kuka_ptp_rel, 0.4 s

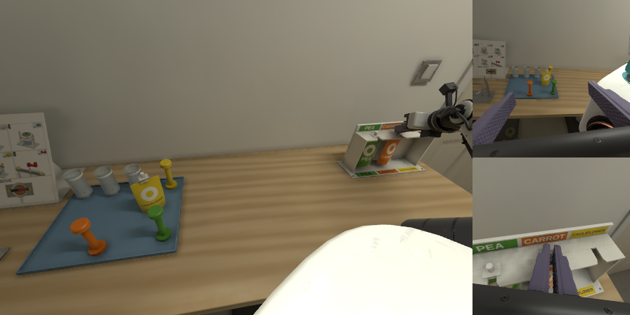R joints 132 124 -95 68 -119 53 -6, 183 -942 1039, 47 -67 -57, -82 -57 -1, 6. L joints 121 128 -36 130 -18 87 12, 149 273 1325, 68 -65 -34, -61 -76 25, 128. Torso joints 386. Base. Head -43 36. Camera 134 -60 1370, 59 -55 -59, -68 -73 0

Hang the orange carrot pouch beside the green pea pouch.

R: PTP_REL {A1 0.02, A2 -0.24, A3 -0.14, A4 -0.31, A5 0.05, A6 -0.10, A7 0.01}
R: GRIP(23.3)
